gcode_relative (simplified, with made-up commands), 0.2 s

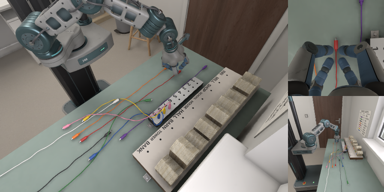R 515 284 799, 4 34 -94, 61 -75 -24, 23, tips 0 -21 157, 21 0 157, 0 21 157, -21 0 158. Camera 841 -270 1404, -43 41 -80, 74 68 -5

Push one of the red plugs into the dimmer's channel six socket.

G91 G1 X2.2 Y17.4 Z-13.3 A0.0 B0.0 C0.0 S22.9
